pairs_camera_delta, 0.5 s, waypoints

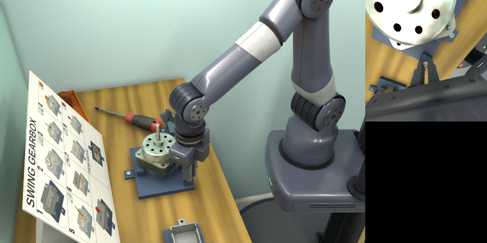R 18 131 1006, 2 77 64, 53 -55 64, 10. Base. Camera 791, -1 -77 -63

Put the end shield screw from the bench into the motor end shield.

position x=+0 y=-17 z=-13 rotation rx=-0.1 ry=-0.1 rz=+0.0 grip=-10 | base forward=+0 left=+0 turn_left=+0.0
